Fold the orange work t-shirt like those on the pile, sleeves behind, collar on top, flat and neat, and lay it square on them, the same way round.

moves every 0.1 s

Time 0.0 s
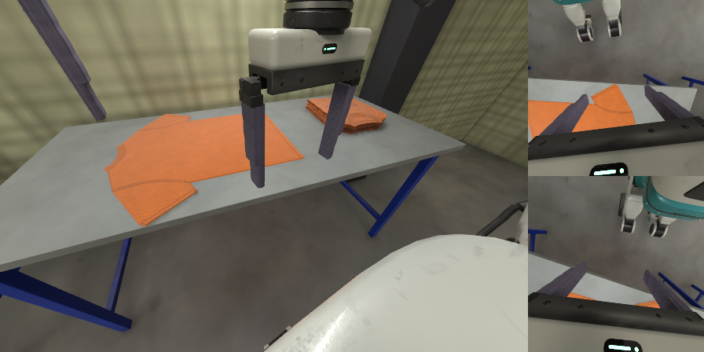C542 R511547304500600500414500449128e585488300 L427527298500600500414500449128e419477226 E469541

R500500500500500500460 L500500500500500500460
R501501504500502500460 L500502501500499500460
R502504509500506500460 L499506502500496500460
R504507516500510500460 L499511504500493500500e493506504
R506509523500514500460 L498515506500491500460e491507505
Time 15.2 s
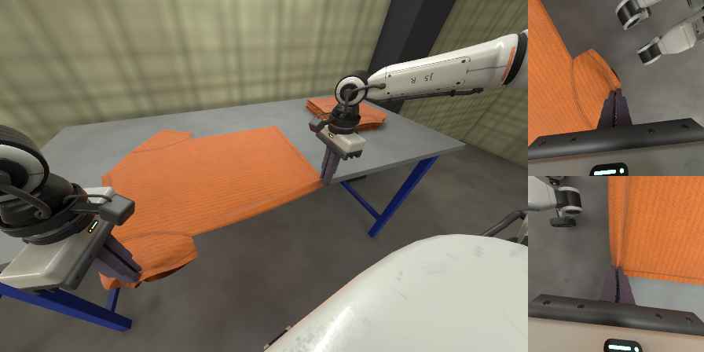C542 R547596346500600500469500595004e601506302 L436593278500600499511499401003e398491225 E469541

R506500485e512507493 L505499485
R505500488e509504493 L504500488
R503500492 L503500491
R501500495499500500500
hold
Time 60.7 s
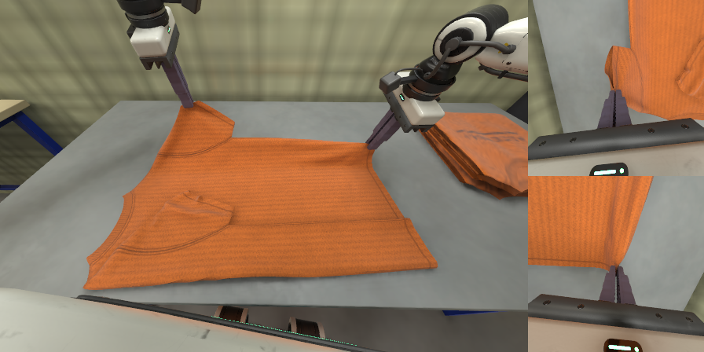C549 R574581345500597525496475597005e611516263 L449557358501598522510522403002e400498288 E509549

R500495493505500499500 L500486477504501500500
R501495492505500500500 L500487475504501500500
R501495492505500500500 L500489474503501500500
R500496492505500500500 L501491474503501500500
R500498493505500500500 L500494474503501501500
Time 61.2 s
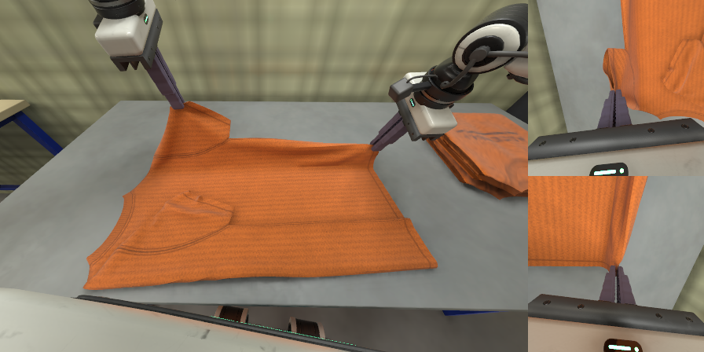C549 R575579341501594535496465594005e617516256 L449551344501595530508530405002e390496279 E509549

R500499493505500500500 L500497474503502501500e487498484
R500499492505500500500 L500499474503502500500
R500499492505500500500 L500500473504501500500
R500500492505500500500 L500501473504501500500
R500500492505500500500 L501501473503501501500
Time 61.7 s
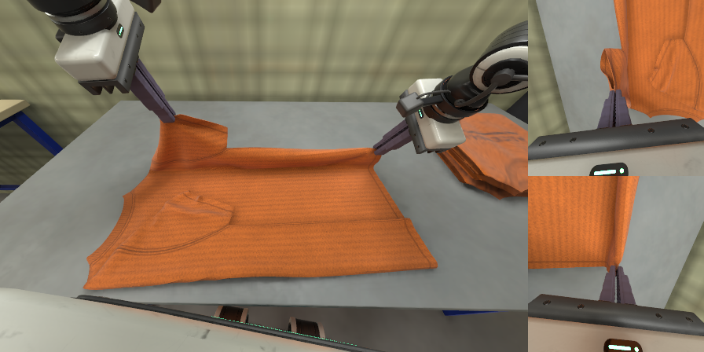C549 R575579337501590543496457590005e622517250 L449550331502593537506537407002e382497270 E509549

R500500492504500500500e507500488 L501502473503501501500
R501500493504500500500e505500490 L500503474503501500500
R500499495504500500500e505501491 L500503479503501500500e491510495
R499500495503500500500 L500502485
L500502492
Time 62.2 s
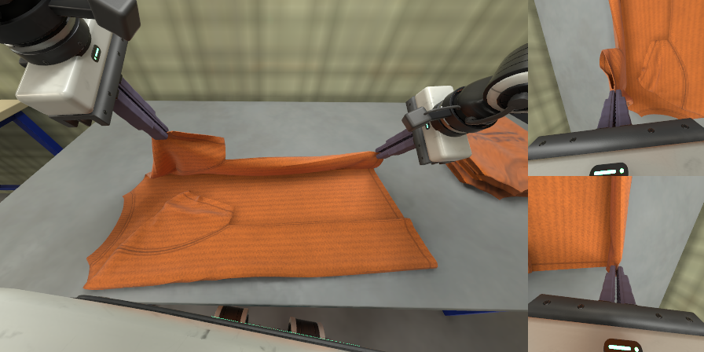C549 R574579333501587550496450587005e625518244 L449552318501591542504542409002e377501266 E509549

L500500497500500500500
L500500500
hold
hold
R501500500
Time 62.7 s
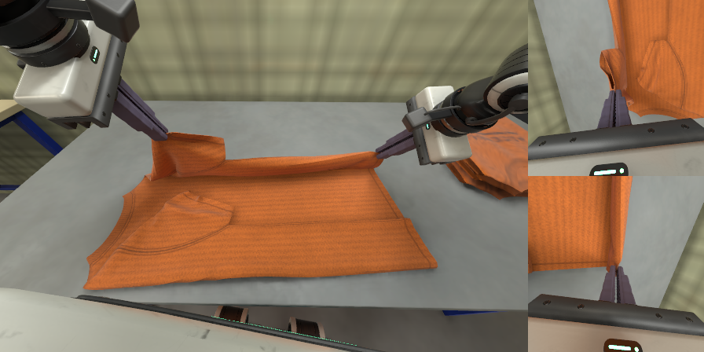C549 R574579333501587550496450587005e625518244 L449552318501591542504542409002e377501266 E509549

R502500500 L501500502 B499500501
R502500501 L502500503 B498500503
R502500503500501500500 L502500504500501500500 B497500505
R503500504 L503500506 B495500506
R505500504500501500500 L504500508500501500500 B493500508
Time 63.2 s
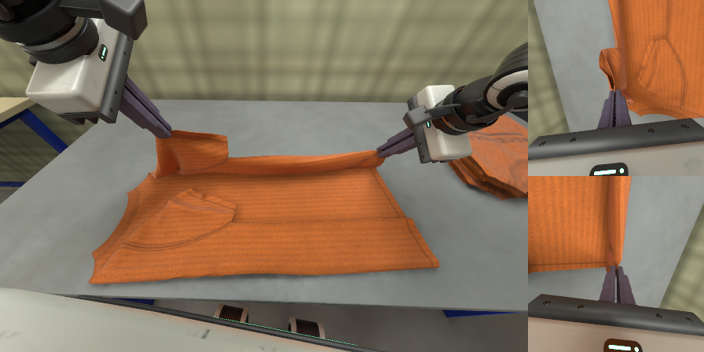C549 R576579334502587550496450587005e625518244 L451552320502591542503542409002e379500268 E509549

R507500504 L506499509501501500500 B492500510
R508500504500502500500 L507499511501502500500 B491500511
R509500504 L509500513 B490500513
R511500505501502500500 L510500514500502500500 B489500514
R513500505501503500500 L511500515501503500500 B488500516
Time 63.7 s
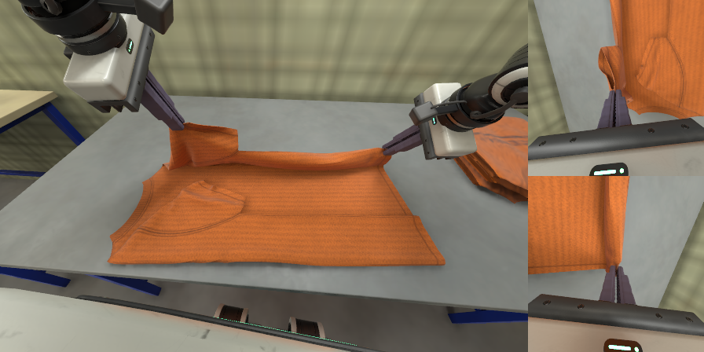C549 R580579337503587550499450587005e625519244 L455552326503591542501542409002e383498271 E509549

R514500504500503500500 L513500517501503500500 B487500517
R515500504500503499500 L515499518500503499500 B486499518
R517500504500503499500 L516499519500503500500e515493511 B486499518
R519500504500504500500 L517500519501504500500e516493511 B485500519
R518500504500504500500 L517500520501504500500e516495512 B484500520
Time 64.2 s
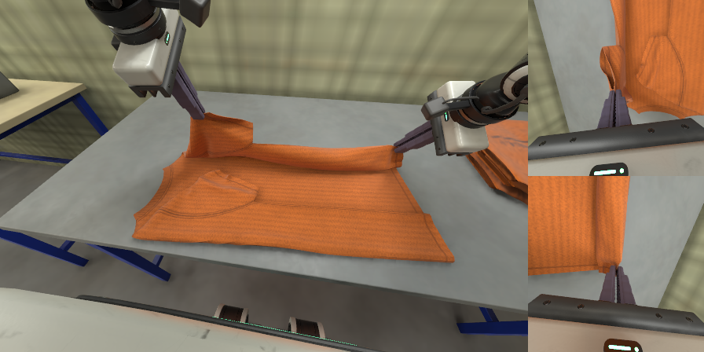C549 R590579339507587549505450587005e626520242 L464552337506591542494542410002e391495280 E509549

R518499504500504500500 L517500520500504499500 B484500521
R520500503500504500500 L519500520500504500500 B484500521
R520500502501504500500 L521500520501504500500 B484500521
R521500501501504500500 L522499520501504500500 B484499521
R521499501500504500500 L522499519501504499500 B484499521
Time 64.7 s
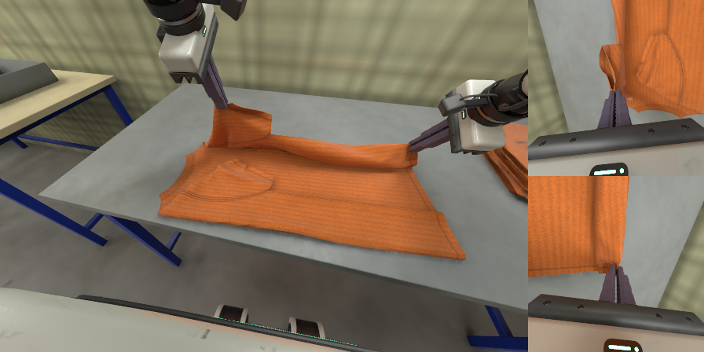C549 R600579340510586549511450586005e628521240 L474552347508591541488542410002e401494286 E509549

R521500501500504500500 L522500519501504499500 B484500521
R520500500500504499500 L521500518501504500500 B484500520
R520500499500504499500e501498496 L522500517500504500500 B484500519
R521500499500505500500 L523499516500504500500 B485500519
R519499499500504500500 L521499515501504500500 B486500518
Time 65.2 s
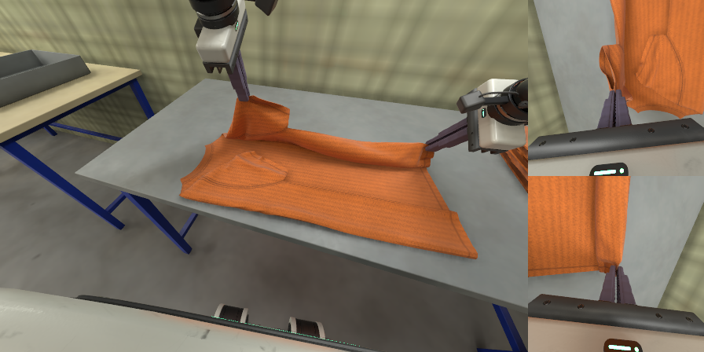C549 R613578340514587548519450585005e629522237 L488552357512591540480542411002e414495294 E509549

R518500498500504500500 L520500515501504500500 B487499517
R518501497500504500500 L520500513501504500500 B488499516
R517501496500503500500 L520500511501503500500 B489500515
R515500496500503500500 L517500511501503499500e517499504 B490500513
R514499496500503500500 L516500509500503499500e516500504 B491500511
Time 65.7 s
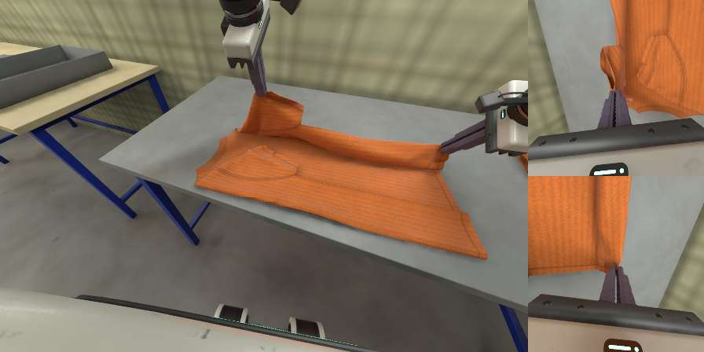C549 R622579338517587547524450583005e630523234 L498552364515590540475542413002e424496297 E509549

R513500496500503500500 L516499507500503500500 B492500510
R511500496 L513500506 B493500508
R510500496500502500500 L511500505501502500500 B495500507
R509500496 L510500503 B496500505
R506500497500501499500 L507500502500501500500 B498500503
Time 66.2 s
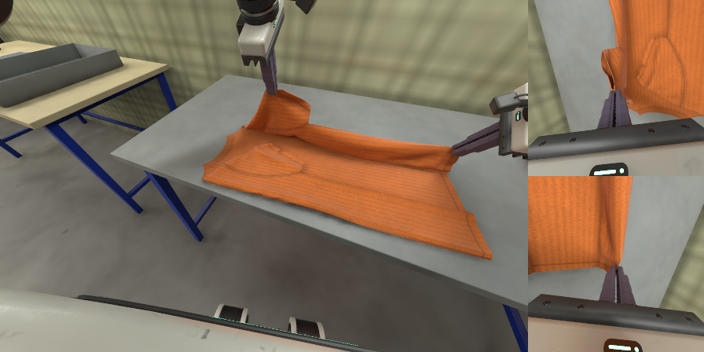C549 R627579336519587546527451583005e631524231 L505552367516590539471543414002e431497299 E509549

R505500497500501499500 L506500501500501500500
R504500497500501500500 L505500500500501500500
R503501497 L503500500
R502500497500501500500 L502500500
L501500500
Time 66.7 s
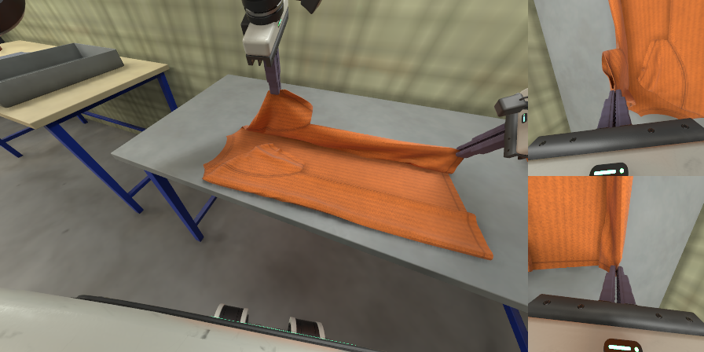C549 R629579334520587546528450582005e631525230 L507552367517591539471542414002e433498299 E509549

R500500500500500500500
hold
hold
L500500500
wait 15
E488500
E462500
